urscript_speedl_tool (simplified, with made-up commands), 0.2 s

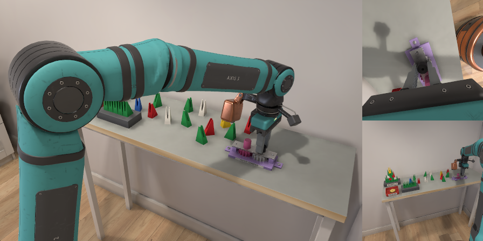R 243 534 726, 0 100 0, -63 0 -77, 25. Camera 587, 0 52 86, 100 1 0

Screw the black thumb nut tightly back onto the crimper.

speedl(in_tool([0.000, 0.000, 0.000, 0.00, 0.00, 2.00]), a=5)
rq_move(225)
